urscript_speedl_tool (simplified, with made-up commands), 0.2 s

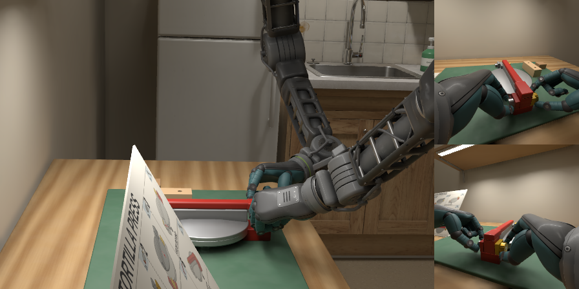R 102 447 1217, -29 66 -70, -89 -46 -6, 9, tips 15 30 124, 16 64 125, 6 44 65, -10 41 58. L 107 450 1138, -12 79 59, 99 9 8, 5, tips 16 -33 124, 15 -61 125, 6 -44 66, -10 -41 57. Base. Camera 496, 1 25 97, 100 -4 0

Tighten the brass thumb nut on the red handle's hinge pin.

right: speedl(in_tool([-0.001, 0.004, 0.004, 0.90, -0.01, 0.82]), a=5)
right: rq_move(255)
right: set_thumb([0.000, 0.000, 0.000])
right: set_index([0.000, 0.000, 0.000])
right: set_middle([0.000, 0.000, -0.007])
right: set_ring([0.000, 0.000, 0.000])
left: speedl(in_tool([0.004, 0.006, 0.001, 0.94, 0.02, 0.71]), a=5)
left: rq_move(255)
left: set_thumb([0.000, 0.000, 0.000])
left: set_index([0.000, 0.000, 0.000])
left: set_middle([0.000, -0.001, -0.012])
left: set_ring([0.000, -0.004, -0.008])
set_base([0.000, 0.000, 0.00])
